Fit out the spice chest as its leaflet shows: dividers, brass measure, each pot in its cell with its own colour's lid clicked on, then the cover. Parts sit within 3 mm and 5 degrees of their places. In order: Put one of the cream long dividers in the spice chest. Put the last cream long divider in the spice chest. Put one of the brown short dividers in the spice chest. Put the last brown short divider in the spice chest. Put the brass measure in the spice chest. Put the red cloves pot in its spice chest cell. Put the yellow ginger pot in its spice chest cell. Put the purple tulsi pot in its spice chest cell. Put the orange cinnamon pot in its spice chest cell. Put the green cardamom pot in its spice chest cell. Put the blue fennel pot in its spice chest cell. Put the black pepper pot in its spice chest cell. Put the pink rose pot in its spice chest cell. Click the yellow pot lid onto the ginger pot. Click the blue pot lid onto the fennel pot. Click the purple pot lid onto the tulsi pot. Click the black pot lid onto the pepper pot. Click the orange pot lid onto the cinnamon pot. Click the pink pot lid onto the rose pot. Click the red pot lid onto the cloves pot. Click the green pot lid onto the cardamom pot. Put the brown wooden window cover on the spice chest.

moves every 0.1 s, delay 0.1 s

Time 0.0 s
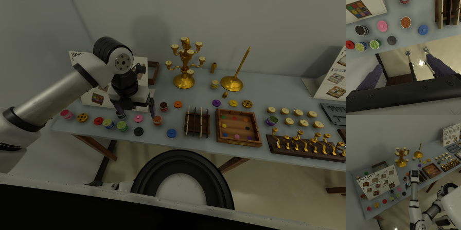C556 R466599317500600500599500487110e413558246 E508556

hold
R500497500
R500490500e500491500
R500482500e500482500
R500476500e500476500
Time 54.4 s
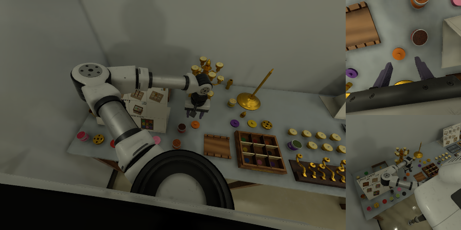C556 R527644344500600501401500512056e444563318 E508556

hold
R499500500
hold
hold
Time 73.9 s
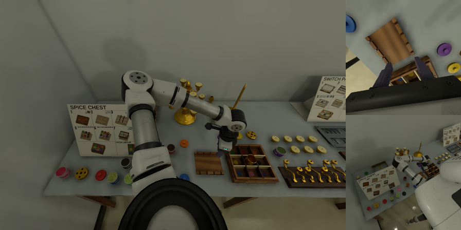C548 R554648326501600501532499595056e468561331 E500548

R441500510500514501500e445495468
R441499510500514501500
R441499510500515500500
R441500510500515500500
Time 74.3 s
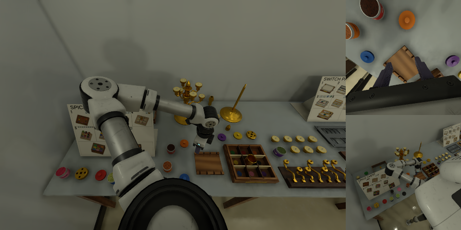C548 R530648330500600500550500587056e446558318 E500548

R441501510500514500500
R442502510500512501500
R447505509500509501500
R464511506500506500500
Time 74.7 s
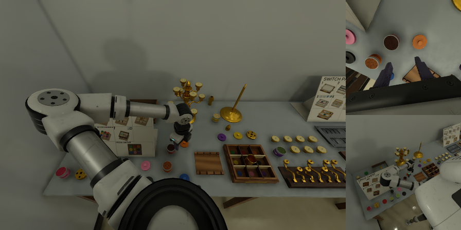C548 R506648333500600500566499575056e429556300 E500548

R481516503
R494513502
hold
hold
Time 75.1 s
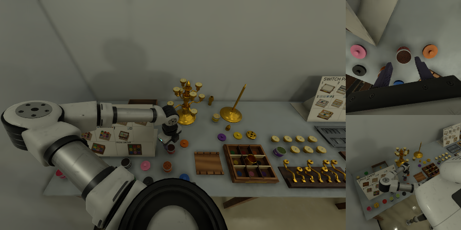C548 R495653335501600500570500572056e424558294 E500548

hold
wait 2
R501506500
R501513500
R501521500
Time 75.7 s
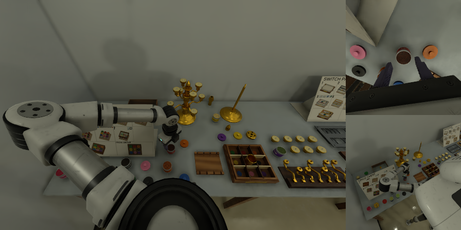C548 R496654335500600500569500572056e425558294 E500548

R500524500
R500523499
R500518499
R500510500
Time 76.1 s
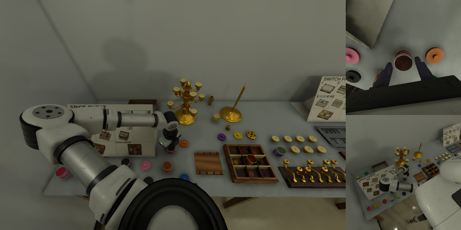C548 R496663335500600500569500572056e425564297 E500548

hold
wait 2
R500499500500500500460
R500500500500500500460
R500500500500500500460
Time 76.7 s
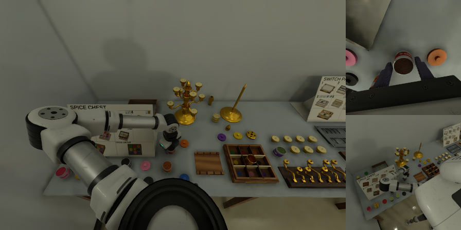C548 R496665335500600500569500572056e425565298 E500548

hold
hold
hold
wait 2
R500500500500500500460
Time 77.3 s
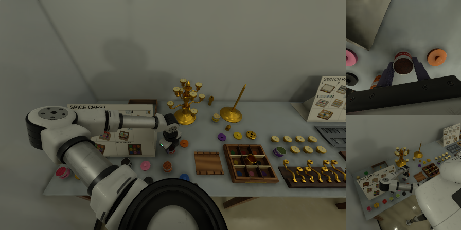C548 R496665335500600500569500572045e425565298 E500548

R500500500500500500490
R500500500500500500490
R500500500500500500490
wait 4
R500491500
R500480501
R501464501
R505454501e501473491
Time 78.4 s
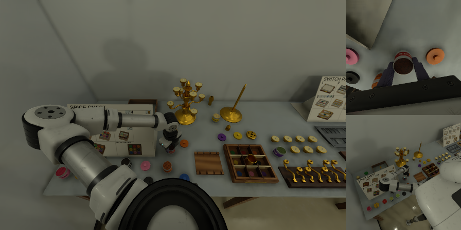C548 R496662335500600500569500572044e425563297 E500548

R518452500e507476500
R532459499
R546473499
R554485498
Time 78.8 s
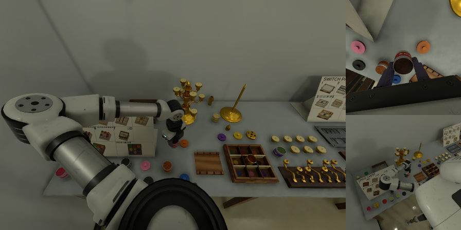C548 R502644335500600500569499572044e428553297 E500548

R558494498
R559498499500500500500
R559500499
R559500498
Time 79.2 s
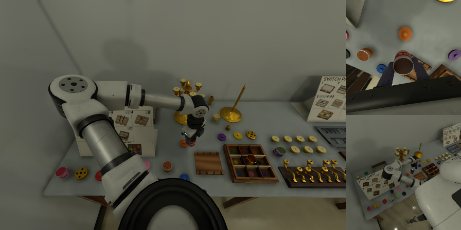C548 R525640335500600500569500572044e442553313 E500548

R559500498500500500500
R558501498
R558501499
R558500499
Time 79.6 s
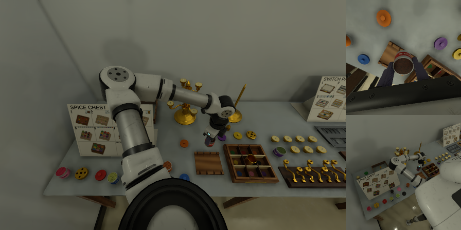C548 R549640334500600500569500572044e463555327 E500548

R559500499501500500500
R559500498
R559501498
R558501498
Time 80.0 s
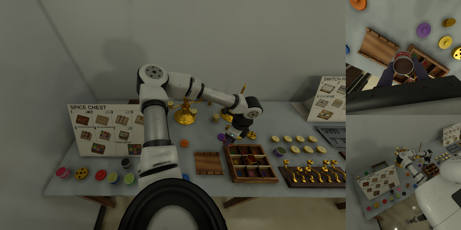C548 R573640334500600500569500572044e486558335 E500548

R556503499
R551505499
R535512499
R518516500
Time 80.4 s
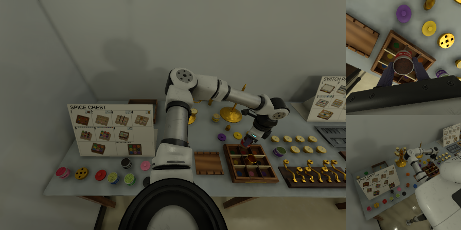C548 R595641333500600500569500572044e508562336 E500548

R505512501
R501504501
hold
hold
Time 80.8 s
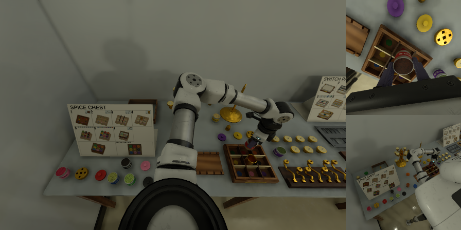C548 R600645333500600500569500572044e513565336 E500548

R501507499
R501515497
R501522497
R500525498
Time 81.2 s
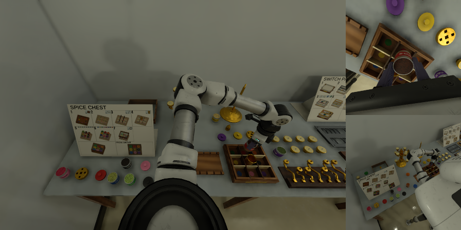C548 R600649333500600500569500572044e514567336 E500548

R500526500
R500525500
R500519500
R500513499
